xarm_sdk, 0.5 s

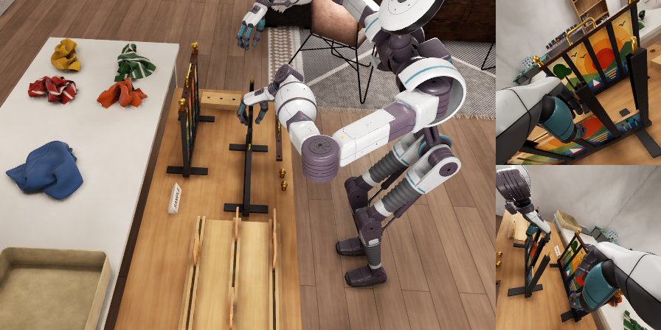R 619 -381 436, 12 12 -99, 73 67 17, 41, tips 21 27 153, 30 88 155, 6 88 154. L 641 -59 271, 5 -2 -100, -99 12 -5, 24, tips 21 -36 154, 30 -80 155, 6 -80 155. Base. Camera 884 1495 1453, -11 -73 -67, -99 11 4
right.set_servo_cartesian([619.2, -380.8, 435.9, 170.3, -0.1, 132.5])
right.set_gripper_position(290)
right.move_thumb(21.1, 27.2, 153.3)
right.move_index(29.9, 88.2, 154.5)
right.move_middle(5.5, 88.3, 154.1)
left.set_servo_cartesian([640.9, -59.0, 271.3, -177.0, -0.5, -96.9])
left.set_gripper_position(171)
left.move_thumb(20.8, -35.8, 153.6)
left.move_index(29.8, -80.2, 154.8)
left.move_middle(5.7, -80.2, 154.6)
base.move(0.0, 0.0, 0.0)

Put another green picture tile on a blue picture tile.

right.set_servo_cartesian([619.2, -380.7, 436.1, 170.3, -0.1, 132.5])
right.set_gripper_position(292)
right.move_thumb(20.9, 27.4, 153.3)
right.move_index(30.2, 87.8, 154.6)
right.move_middle(5.6, 88.3, 154.8)
left.set_servo_cartesian([560.9, -29.4, 282.2, -177.0, -0.5, -97.0])
left.set_gripper_position(170)
left.move_thumb(21.0, -35.6, 153.6)
left.move_index(29.7, -80.3, 154.8)
base.move(0.1, -0.1, 0.0)
